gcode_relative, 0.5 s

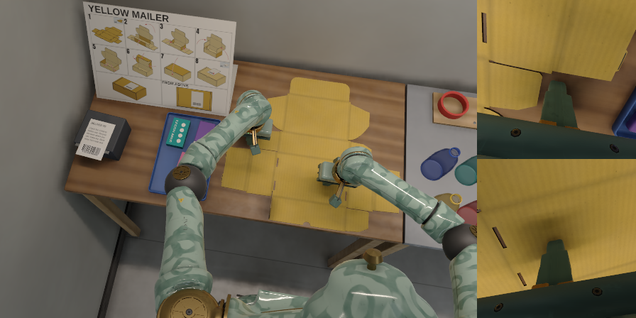R 502 -38 16, 10 16 -98, -2 99 16, 0. L 596 200 12, 0 0 -100, 0 100 0, 0. Base. Camera 87 168 1179, 36 5 -93, 15 -99 1

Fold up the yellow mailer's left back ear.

T1 G91 G1 X0.0 Y0.0 Z0.0 A0.0 B0.0 C0.0 S0.2
T2 G91 G1 X0.1 Y-13.0 Z7.7 A-0.9 B0.4 C0.0 S0.2
